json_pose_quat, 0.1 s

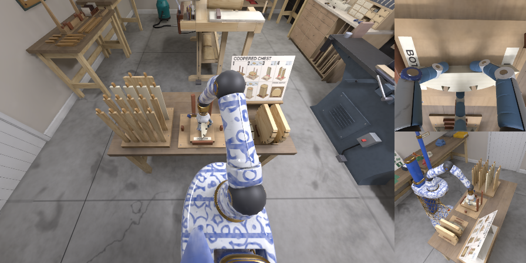R 541 115 30, 0 0 -100, 88 -48 0, 52, tips 0 -32 145, 27 12 145, -35 21 147. Base. Head 0 58. Camera 9 151 809, 53 0 -85, 0 -100 0
{"arm": {"position": [0.541, 0.115, 0.030], "rotation": [0.003, -0.860, -0.511, 0.000], "gripper": 0.052, "thumb": [0.000, -0.032, 0.145], "index": [0.027, 0.012, 0.145], "middle": [-0.035, 0.021, 0.147]}, "base": [0.000, 0.000, 0.000], "head": [0.001, 1.013]}

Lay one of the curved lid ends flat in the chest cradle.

{"arm": {"position": [0.541, 0.115, 0.044], "rotation": [0.003, -0.848, -0.529, 0.000], "gripper": 0.037, "thumb": [0.000, -0.024, 0.143], "index": [0.016, 0.015, 0.143], "middle": [-0.019, 0.009, 0.142]}, "base": [0.000, 0.000, -0.001]}
